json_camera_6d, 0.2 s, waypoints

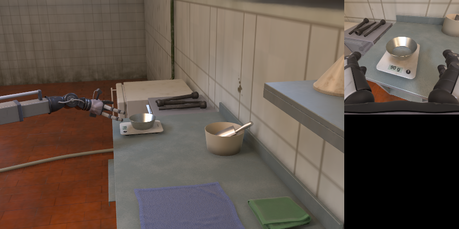R -274 -16 1819, 84 19 51, 45 29 -84, 126, tips 18 -91 136, 18 91 135, -18 91 136, -18 -91 136. Camera 713, -1 -94 -33
{"arm": {"position": [-0.274, -0.016, 1.819], "rotation": [0.310, -0.937, -0.160, 0.449, 0.292, -0.844], "gripper": 0.126, "thumb": [0.018, -0.091, 0.136], "index": [0.018, 0.091, 0.135], "middle": [-0.018, 0.091, 0.136], "ring": [-0.018, -0.091, 0.136]}}

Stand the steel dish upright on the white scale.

{"arm": {"position": [-0.302, -0.021, 1.802], "rotation": [0.262, -0.947, -0.186, 0.449, 0.291, -0.845], "gripper": 0.126, "thumb": [0.018, -0.091, 0.136], "index": [0.018, 0.092, 0.135], "middle": [-0.018, 0.091, 0.135], "ring": [-0.018, -0.091, 0.136]}}
